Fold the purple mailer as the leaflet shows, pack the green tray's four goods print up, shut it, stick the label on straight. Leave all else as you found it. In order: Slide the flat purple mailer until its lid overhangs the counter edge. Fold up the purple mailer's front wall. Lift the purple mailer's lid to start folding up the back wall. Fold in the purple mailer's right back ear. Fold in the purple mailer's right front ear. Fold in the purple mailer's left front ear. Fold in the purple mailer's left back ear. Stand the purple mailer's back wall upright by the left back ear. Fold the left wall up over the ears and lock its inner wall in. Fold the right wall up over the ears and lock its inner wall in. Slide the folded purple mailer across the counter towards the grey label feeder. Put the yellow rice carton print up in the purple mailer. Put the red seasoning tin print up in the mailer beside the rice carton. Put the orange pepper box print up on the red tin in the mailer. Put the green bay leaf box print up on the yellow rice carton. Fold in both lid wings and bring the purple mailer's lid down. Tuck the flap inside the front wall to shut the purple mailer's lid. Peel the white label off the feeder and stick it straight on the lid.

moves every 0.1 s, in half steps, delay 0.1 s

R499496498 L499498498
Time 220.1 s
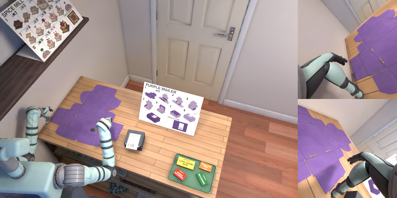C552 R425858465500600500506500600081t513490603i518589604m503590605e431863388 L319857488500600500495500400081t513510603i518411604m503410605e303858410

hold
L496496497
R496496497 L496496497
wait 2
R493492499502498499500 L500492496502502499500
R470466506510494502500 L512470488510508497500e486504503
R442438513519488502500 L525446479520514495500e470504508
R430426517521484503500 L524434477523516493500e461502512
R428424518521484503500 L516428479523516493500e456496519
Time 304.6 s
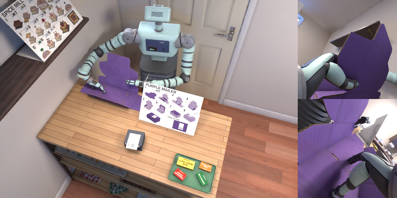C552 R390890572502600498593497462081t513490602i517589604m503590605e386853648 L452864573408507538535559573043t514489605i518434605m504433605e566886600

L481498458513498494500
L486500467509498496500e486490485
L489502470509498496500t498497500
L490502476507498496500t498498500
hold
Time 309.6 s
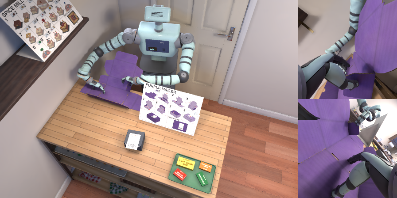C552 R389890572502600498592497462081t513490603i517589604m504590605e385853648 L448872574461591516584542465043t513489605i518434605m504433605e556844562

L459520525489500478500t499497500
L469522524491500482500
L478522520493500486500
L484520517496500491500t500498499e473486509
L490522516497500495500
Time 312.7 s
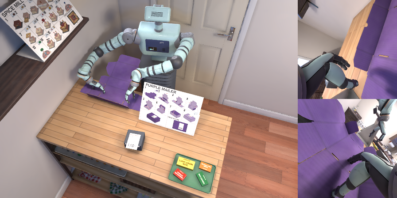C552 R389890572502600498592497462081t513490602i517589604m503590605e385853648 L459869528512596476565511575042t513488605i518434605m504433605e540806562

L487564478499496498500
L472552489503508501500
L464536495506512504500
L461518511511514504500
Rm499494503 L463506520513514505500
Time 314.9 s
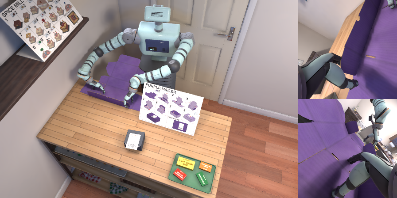C552 R389890572502600498592497462081t513490602i517589604m503590605e385853648 L455882533507599491574501568042t513488605i518433605m504433605e538816563

L492488551511522517500
Rm499493503 L477492549503520519500
L466496544494520519500
L455500536490518521500
L450506525488514521500i501500500
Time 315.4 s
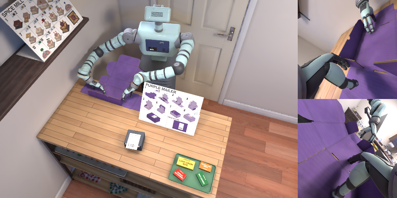C552 R390890572503600498592497462081t513490602i517589604m503590605e385853648 L449880546489599493585513551042t513488605i517434605m504433605e545819560

L451512509489512519500
L453514494492512515500
L459512489495510512500
L468512485495508509500
L474510484496508506500
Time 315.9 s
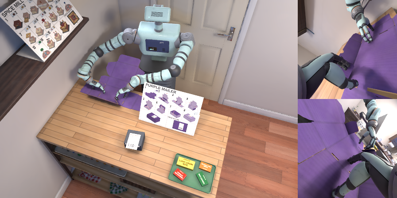C552 R389890572503600498592497462081t513490602i517589604m503590605e385853648 L437883547474596488587529541042t513488605i518434605m503434605e539828563

L479508484498508505500
L488504488
Lm500499500
Rm499493502
Lm500498500
hold
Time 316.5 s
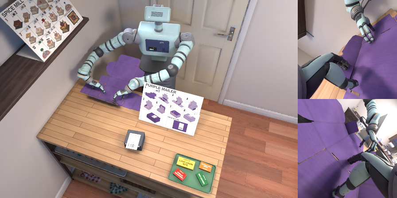C552 R389890572503600498592497462081t513490602i517589604m503590605e385853648 L432885544470595487587533536041t513488605i518434605m504434605e535829565

L501494502t500503500i500497500m500495500e501492497
Rm500493501 L509474513t500509500i500491500m500489500e514482488
Rt498504501 L518452527t500514500i500486500m500482499e527474482
L518438536500502500500t500517499i500483500m500476498e525464483
L510440538500508496500t500515498i500486498m500476496
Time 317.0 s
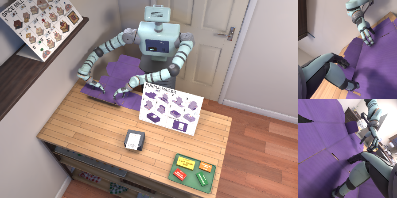C552 R389890572502600498592497462081t513490602i517589604m504590605e385853648 L433881546470595487587533536053t513493605i518428606m504427605e539826563

Rm499493502 L496468533498526487500i500491498m500486498
L488496526497542481500m500500501
Rm499494502 L485504514497544479500m500507503e461456519
L483506506496544482500e473524513
L483512511497548479500m500504501
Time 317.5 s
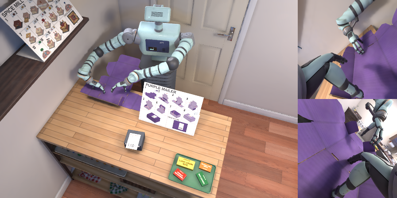C552 R390890572502600498592497462081t513490602i517589604m504590605e386853648 L434872555479597491597522511081t513510603i518411604m503406604e534811564

L484516512497552479500
Rm499494503 L484524512496550482500
L484534512496544482500
L491544509496528488500
L497540504498510496500
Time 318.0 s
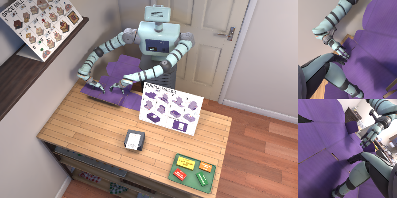C552 R390890572502600498592497462081t513490603i517589604m504590605e385853648 L429879558494600495594504466081t513510603i518411604m504410605e520826574

L501518497
Rm499493502
L501500497
hold
hold
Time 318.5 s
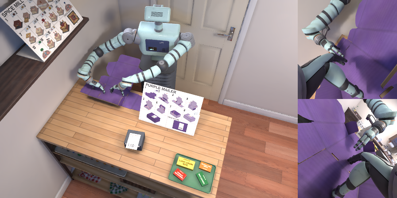C552 R390890572503600498592497462081t513491603i517589604m503590606e385853648 L429884559495600494592502462081t513510603i518411604m504410605e518829578

hold
hold
hold
Rm499494501
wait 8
Rm499494502
Rt499504500
hold
hold
hold
Rm499493503
hold
hold
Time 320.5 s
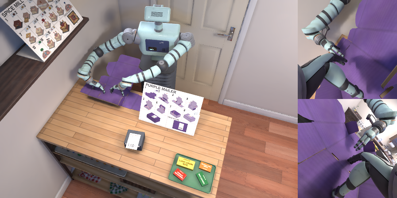C552 R389890572502600498593497462081t513491602i517589604m503590605e385853648 L429884559495600494592502462081t513510603i518411604m504410605e518829578

hold
hold
Rm499493502
hold
hold
hold
Rm499493501
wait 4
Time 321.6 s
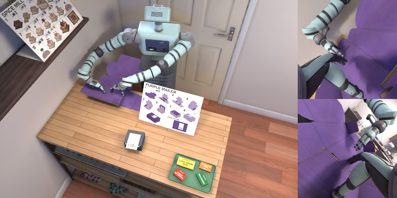C552 R389890572502600498593497462081t513490602i517589604m503590605e385853648 L429884559495600494592502462081t513510603i518411604m504410605e518829578

hold
hold
hold
hold
Rm499492503
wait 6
Rm499492502
hold
hold
hold
L504514503
Rt498504501 L506528508498500501500
L505524506e506504495
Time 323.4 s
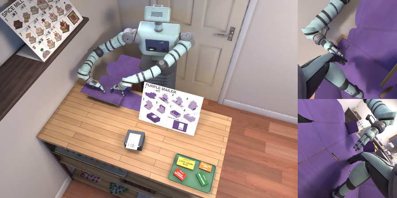C552 R389890572503600498593497462081t513490602i517589604m503590605e385853648 L430886559495600494592502462081t513510603i518411604m504410605e518830578

L502518504e498496501
L500514500499500498500
L500512500
L500512500
hold
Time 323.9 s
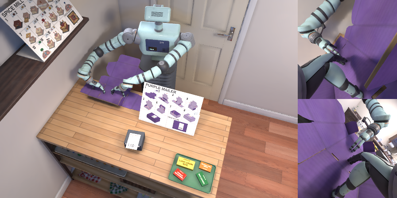C552 R390890572503600498592497462081t512490602i517589604m503589605e386853648 L430890560495600493593502462081t513511603i518411604m503410605e519831577

hold
Rt500504501
Rm500493501
R499510498t500512504i500497501m501494501 Lm501500501
R497478499t501517503i500491501m501491500
R493444499504506503500t500518502i500489501m501488500 Lm500500502
R480436501503526501500t500510500i500488500m500489500 L502512499499500498500t500498500
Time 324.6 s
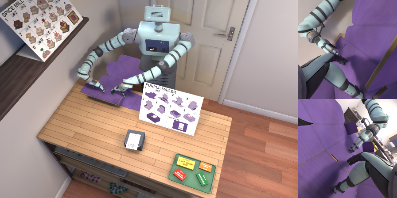C552 R389886572502600499592498461069t512501606i517582606m504583606e385852648 L430890560494600493593503462081t514512603i518411604m505411604e519831577

R470448502500544500500t500506499i500490500m500488500
R461460502500552500500t500500499i500489500m500489500 Lt499497500
R457468499501554502500t500503500i500496500m500495500e494486529 Lt499496500m498499501
R457472499501554502500t500503500i500496500m500496500e496488529 L503514501t500495501
R459472498500554500500t501510499i500495499m500497499e494482529 Lt500494501m498500501
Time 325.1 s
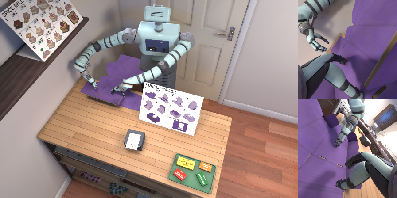C552 R379874572501600499567499426047t513509605i517569606m504568605e381844655 L430890560494600493593503462081t513511602i518411604m505410605e519831577

R460472500502554499500t502524495i500485498m500492498e495480525 Lt500493502
R457472499503554501500t500501500i500498500m500499500 Lm498500501
R454480494501554502500t499493501i500504501m500502501
R455496486499552503500 Lt500494501m497501501
R460528473501542502500
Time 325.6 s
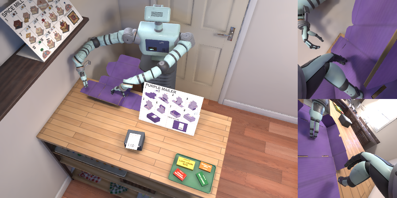C552 R367868571500600500520500402037t513516604i517565606m504566605e380838661 L430890560494600493592503462081t513510602i518411604m504410605e519831577

R464554460500530500500 Lt500495501
R479560452498516501500 L500516500
R496554455501508502500
R513540462501504502500
R528526471 Lt500495501
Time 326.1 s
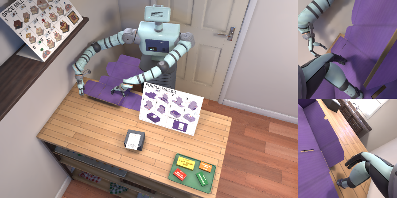C552 R362881561500600501499501400042t512512605i517567606m504567606e381844653 L430890560494600493592503462081t513511602i518411604m504410605e519831577

R538512481
R540504491 Lm498502501
R525502497
hold
hold
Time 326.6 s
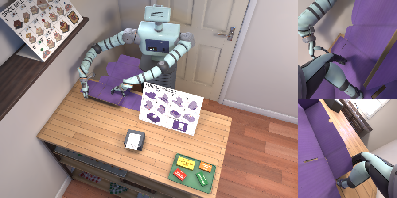C552 R370884557500600500499500400042t512512605i517567606m504567606e382846651 L430890560494600493592502462081t513511602i518411604m503410605e519831577

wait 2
Lm498502502
R503496505
R509492527500496500500e498500528
R516490546500492500500
R523488551500488500500
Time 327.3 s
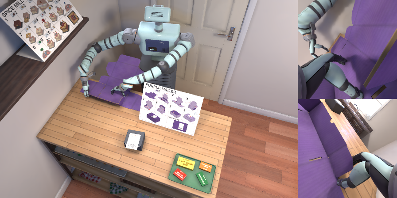C552 R370883560500600500500500400042t512512605i517567606m504567606e382846654 L430890560494600493592503462081t513511602i518411604m504410605e519831577

R529488546499484498500i501499500 Lm498503502
R538488537496480497500i501499499 Lt501495501
R547488528492480497500 Lm498503501
R554492515485480496500
R555496504480480496500
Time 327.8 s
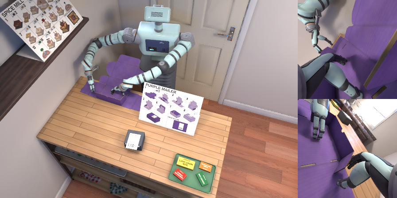C552 R380880571501600496515496401042t512512605i518566605m504567606e383845667 L430890560494600493592503462081t513511602i518411604m504410606e519831577

R553502490477484494500i501500500
R549508478477486494500e529558499
R541514466481486494500
R532514462486488494500
R520514463489490496500
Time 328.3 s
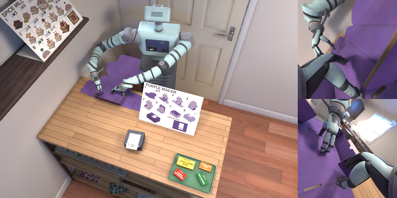C552 R394881567507597476530475408042t512512605i518566605m504566606e389857669 L430890560494600493592502462081t512510602i518411604m503410605e519831577

R511514468492492497500i499501501
R506510471494494496500
R504508476496494497500
R502504486
Rm500501500 Lm498503502
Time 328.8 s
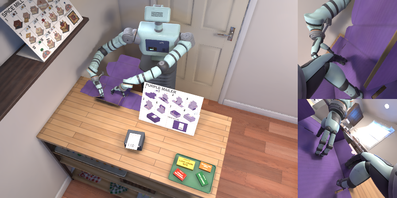C552 R398884559513595470536468412042t512512605i518567606m504566605e391863662 L430890560494600493592502462081t513511602i518411604m503410605e519831577

hold
hold
hold
R499500498
hold
R496500497
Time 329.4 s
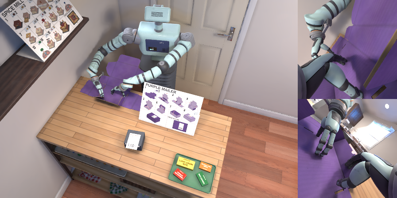C552 R398885558513595470536467413042t512512605i517567606m504566605e391863661 L430890560494600493592503462081t513510602i518411604m503410605e519831577

Rm499501500
Lt502496501
hold
hold
R503476514 Lm498504501
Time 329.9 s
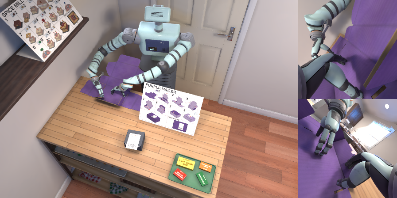C552 R397885558513595470536467413043t512512605i517567606m503567605e391863661 L430890560494600493592503462081t513510602i518411604m503410605e519831577

R504450531m500501500
R502436535500498500500
R498430537500496500500m501501500
R495444554500484500500m501500500e489468537
R492464571501470502500e498478541 Lt502495501
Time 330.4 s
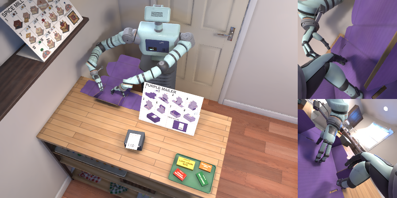C552 R397874565512594470537467413043t512512605i517567606m503567605e387855668 L430890560494600493592502462081t513511602i518411604m503410605e519831577

R491486585503458501500m500499500e503484543
R490504592503450501500
R489510595503446501500 Lm499503502
R491512594504446500500
R492514593504446500500
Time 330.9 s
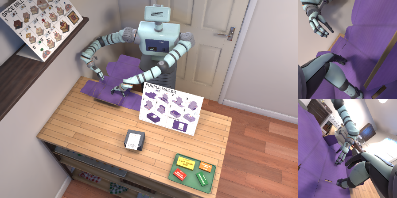C552 R395868590521595478568469434043t512512605i517567606m504567605e388850680 L430890560494600493592502462081t513511602i518411604m503410605e519831577

R492522587503450501500
R492542560502464499500
R495564531502480499500
R501572511 Lm499504502
R504566500
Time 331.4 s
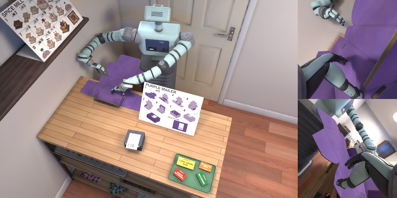C552 R394878609527595488588470463043t512512605i517567606m504567605e389848686 L430890560494600493592503462081t513510602i518411604m503410605e519831577

R517542489
R530516483
R521502488
R508498494t500504499
Rt500506499 Lm498504501
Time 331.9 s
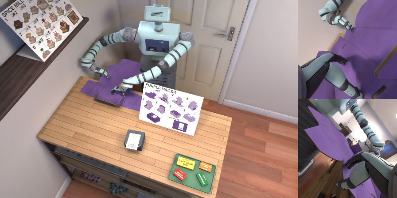C552 R398888607527596489588471463047t513508605i517567606m504567605e392854684 L430890560494600493592503462081t513511602i518411604m504410605e519831577

R503498496t500507500
Rt500507500
R502496495t500508500
R504480485501500502500
R505462473t500509500
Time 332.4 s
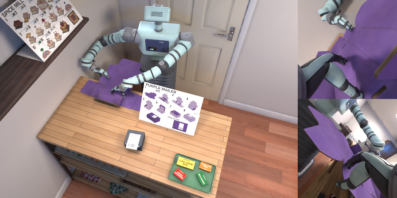C552 R398888607527596488588471463046t513508604i517567606m504567605e392854684 L430890560494600493592503462081t513511602i518411604m503410605e519831577

R509454464502500504500t499510500e482486473
R516456461t498510500 Lm499503502
R523462462502500504500
R531466463503500505500
R537476466503500505500t500501500 Lt502496501
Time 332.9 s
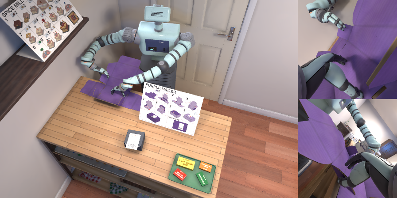C552 R401877599524597490589474463038t513517604i517567606m504567605e387850678 L430890560494600493592502462081t513510602i518411604m503410605e519831577

R543486470502500504500
R548496474502500504500t500499500
R549508478502500504500
R545518482500500504500t500499500
R537522489500500504500t500499500
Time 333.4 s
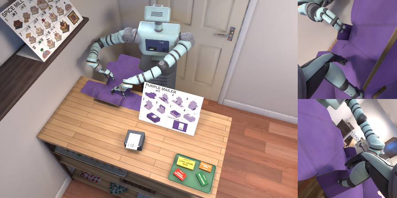C552 R413875591519598493590480463039t513515605i517567606m504567605e385850671 L430890560494600493592503462081t513510602i518411604m503410605e519831577

R527524496501500502500
R521526501t500499500
R516524501500500500500
R513522503499500503500
R494498510491502504500
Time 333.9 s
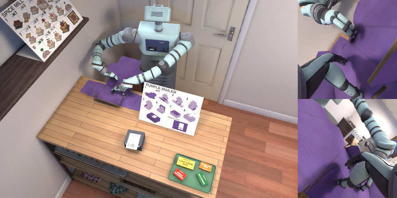C552 R421882590516598493591482463042t512513605i517567606m504567605e388855670 L430890560494600493592503462081t513510602i518411604m503410605e519831577

R470470517483504506500e509500536
R459460520479504508500t500499500e510498542
R456458519480504510500e511496539
R456458519478504511500e512496539
R458458519478504509500e513498536
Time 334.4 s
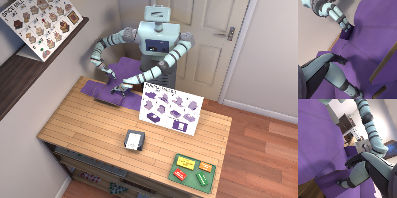C552 R413876594509597478591483462042t512512605i517567606m504567605e390855679 L430890560494600493592503462081t513510602i518411604m503410605e519831577

R458458519479504508500e513502531
R460460518480504510500
R474474511487502506500 Lm499503501
hold
R499498498500500500500
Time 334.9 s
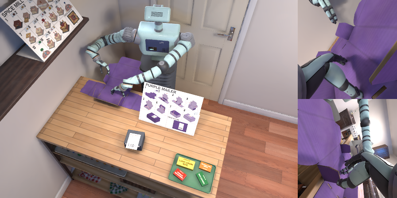C552 R402865599501592460591483462042t512512605i517567606m504567605e394855687 L430890560494600493592503462081t513510602i518411604m503410605e519831577

R501500497
Lm499503502
hold
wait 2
R494518492t500502500i500498500m500498500 Lt503496501
R488538486i500499500m500499500
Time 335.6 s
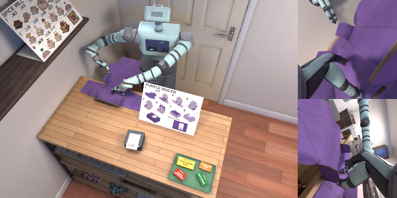C552 R402865599501592460591483462042t512512605i517567606m504567605e394855687 L430890560494600493592503462081t513510602i518411604m503410605e519831577

R490540485t501512498i500492498m500496499
R497536484t500502500i500497500m500498500
R498534483t501507499i500495499m500497500
R499530485t501517496i500488498m500493499
R502516490t500502500i500498500m500499500
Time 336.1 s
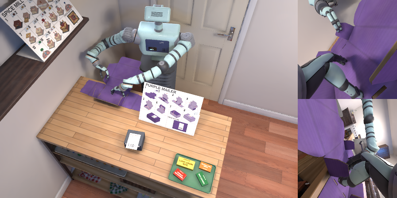C552 R401875595501592460591482462032t513518604i517562605m504564605e396861684 L430890560494600493592503462081t513510603i518411604m504410605e519831577

Rt500494501i500503501
Rt499489502m500502501
hold
hold
Rt500505500i500495500m500496500
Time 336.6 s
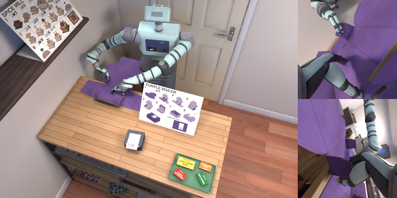C552 R401878594501592460591483462031t513517604i517561605m504562605e397862683 L430890560494600493592503462081t513510603i518411604m504410605e519831577

Rm500495500
Ri500494500m500495500 Lt502496500m498503501
Rt500504500i500494500m500495500
R499500498t500504500i500494500m500495500 Lt502495501
Ri500494500m500495500
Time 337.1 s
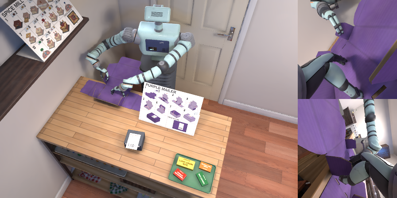C552 R401878594501592460591483462019t513523604i517554606m504555605e397862683 L430890560494600493592502462081t513510602i518411604m503410605e519831577

Rt500503500i500494500m500495500
Rt500504500i500494500m500495500
Rt500504500i500494500m500495500
Rt500504500i500494499m500494499
Rt500504500m500494500
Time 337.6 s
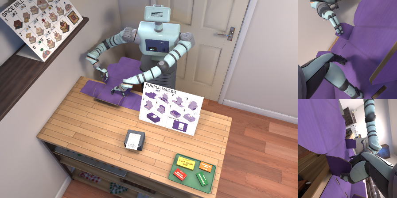C552 R401878594501592460591483462005t513529604i517545606m504548606e397862683 L430890560494600493592502462081t513510602i518411604m503410605e519831577

Rt500504500m500495500
Rt500505498i500496498m500499499 Lm499503502
Rt501513495i499490496m500498498
Rt502520491i499486493m500496496
Ri498485493
